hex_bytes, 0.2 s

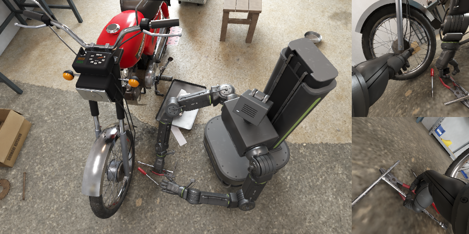R -207 1513 413, 0 100 0, -29 0 -96, 3, tips 15 28 89, 16 51 90, 5 37 62, -8 34 55, -18 33 50. L -151 1371 278, -44 84 31, 83 51 -20, 0, tips 54 -81 67, 19 -68 88, 4 -71 94, -11 -66 89, -27 -58 76. Base. Camera 1551, -7 88 47, 100 7 0

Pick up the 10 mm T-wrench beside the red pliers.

7F78088617FB80480BE01800800800800800800800800800800800800800800800800800800800800800FFF800800800800800800800800800800800800800800800800800800
